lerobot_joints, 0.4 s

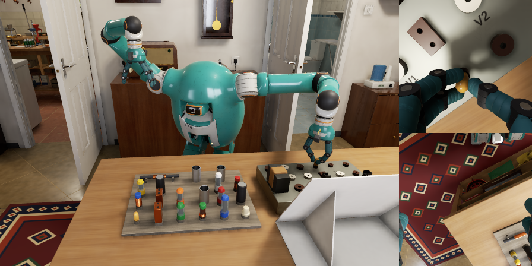R joints 24 134 47 117 -34 97 148, 301 -219 314, 0 0 -100, 0 100 0, 126, tips 0 -75 146, 12 74 147, -12 74 147. L joints 141 133 -114 110 -85 91 -103, 328 556 87, -1 0 -100, -30 -95 0, 2, tips 0 10 145, 12 -10 146, -12 -8 146. Torso joints 375. Base. Camera 1334 443 610, -86 -31 -41, -34 94 0
{"right_j1.pos": 23.5, "right_j2.pos": 134.5, "right_j3.pos": 46.9, "right_j4.pos": 117.5, "right_j5.pos": -34.4, "right_j6.pos": 96.6, "right_j7.pos": 148.4, "right_grip.pos": 100, "right_thumb_x.pos": 0.0, "right_thumb_y.pos": -74.9, "right_thumb_z.pos": 145.6, "right_index_x.pos": 11.5, "right_index_y.pos": 73.6, "right_index_z.pos": 146.7, "right_middle_x.pos": -11.5, "right_middle_y.pos": 73.6, "right_middle_z.pos": 146.7, "left_j1.pos": 140.8, "left_j2.pos": 132.6, "left_j3.pos": -113.8, "left_j4.pos": 109.7, "left_j5.pos": -84.9, "left_j6.pos": 91.4, "left_j7.pos": -102.9, "left_grip.pos": 2, "left_thumb_x.pos": 0.0, "left_thumb_y.pos": 10.2, "left_thumb_z.pos": 144.7, "left_index_x.pos": 11.5, "left_index_y.pos": -9.9, "left_index_z.pos": 145.8, "left_middle_x.pos": -11.5, "left_middle_y.pos": -8.3, "left_middle_z.pos": 145.9, "t1.pos": 375.5, "forward.pos": 0.0, "left.pos": 0.0, "turn_left.pos": 0.0}

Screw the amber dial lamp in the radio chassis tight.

{"right_j1.pos": 23.5, "right_j2.pos": 134.5, "right_j3.pos": 46.9, "right_j4.pos": 117.5, "right_j5.pos": -34.4, "right_j6.pos": 96.5, "right_j7.pos": 148.4, "right_grip.pos": 100, "right_thumb_x.pos": 0.0, "right_thumb_y.pos": -74.9, "right_thumb_z.pos": 145.6, "right_index_x.pos": 11.5, "right_index_y.pos": 73.6, "right_index_z.pos": 146.8, "right_middle_x.pos": -11.5, "right_middle_y.pos": 73.6, "right_middle_z.pos": 146.8, "left_j1.pos": 141.3, "left_j2.pos": 133.1, "left_j3.pos": -114.0, "left_j4.pos": 109.8, "left_j5.pos": -85.3, "left_j6.pos": 91.8, "left_j7.pos": -123.7, "left_grip.pos": 0, "left_thumb_x.pos": 0.0, "left_thumb_y.pos": -4.3, "left_thumb_z.pos": 137.7, "left_index_x.pos": 11.5, "left_index_y.pos": 1.1, "left_index_z.pos": 140.8, "left_middle_x.pos": -11.5, "left_middle_y.pos": 2.2, "left_middle_z.pos": 141.2, "t1.pos": 375.7, "forward.pos": 0.0, "left.pos": 0.0, "turn_left.pos": 0.0}
